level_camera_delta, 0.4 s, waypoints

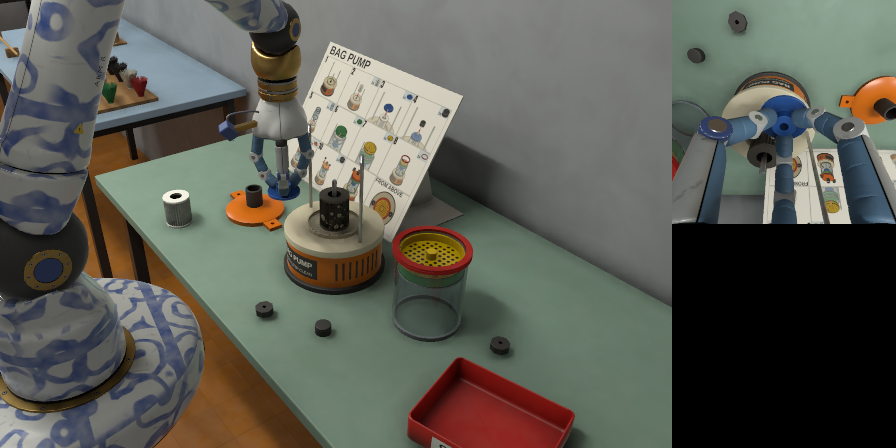R -85 484 899, 1 100 0, -11 0 99, 18, tips 0 -16 146, 14 9 146, -15 9 146. Base. Camera 665, 0 53 85, 100 0 0

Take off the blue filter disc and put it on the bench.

R434584526500500501485t500511495i489493493m512491493 B500500500
